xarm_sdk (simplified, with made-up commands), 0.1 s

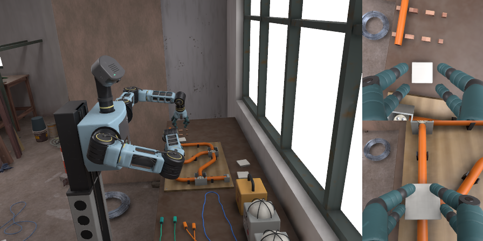R 323 226 79, 1 59 -81, 100 0 0, 20, tips 19 -18 131, 19 18 131, -19 35 132, -19 -35 132. L 363 578 120, -5 37 -93, 99 13 0, 42, tips 19 29 131, 19 -29 131, -19 -28 131, -19 29 131. Base. Camera 391 -1237 832, -1 94 -35, 100 -1 -6
right.set_servo_cartesian([323.5, 225.7, 79.2, 179.7, -36.0, 90.0])
right.set_gripper_position(153)
right.move_thumb(18.6, -18.2, 130.9)
right.move_index(18.6, 18.2, 131.4)
right.move_middle(-18.6, 35.3, 131.8)
right.move_ring(-18.6, -35.3, 131.7)
left.set_servo_cartesian([362.6, 577.7, 120.0, 179.9, -22.0, 97.7])
left.set_gripper_position(319)
left.move_thumb(18.6, 29.2, 131.2)
left.move_index(18.6, -29.0, 131.3)
left.move_middle(-18.6, -28.2, 130.5)
left.move_ring(-18.6, 28.8, 131.0)
base.move(0.0, 0.0, 0.0)

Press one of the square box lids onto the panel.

right.set_servo_cartesian([323.4, 226.4, 69.6, 179.6, -35.4, 90.1])
right.set_gripper_position(156)
right.move_thumb(18.6, -17.7, 130.6)
right.move_index(18.6, 18.5, 131.4)
right.move_middle(-18.6, 20.5, 129.7)
right.move_ring(-18.6, -20.5, 129.7)
left.set_servo_cartesian([362.8, 577.8, 119.9, 179.9, -22.0, 97.7])
left.set_gripper_position(321)
left.move_thumb(18.6, 29.3, 131.2)
left.move_index(18.6, -29.2, 131.3)
left.move_middle(-18.6, -28.5, 130.6)
left.move_ring(-18.6, 28.6, 131.1)
base.move(0.0, -0.1, 0.0)
